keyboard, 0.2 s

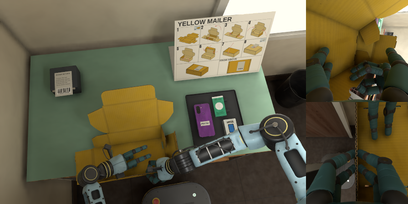R 13 1059 50, -50 85 -13, -16 6 99, 0, tips 18 -7 130, 19 6 130, -19 7 131, -19 -6 131. L -42 1035 113, 79 50 36, 46 -87 20, 112, tips 18 66 131, 19 -64 131, -19 -63 131, -19 66 131. Base. Camera 1104, 1 95 32, 100 -1 0

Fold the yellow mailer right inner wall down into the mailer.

R> d1 r2 s5 i6 j1 thumb 0 -10 3 index 0 15 6 middle 0 15 6 ring 0 -15 6 L> middle 0 -1 -1
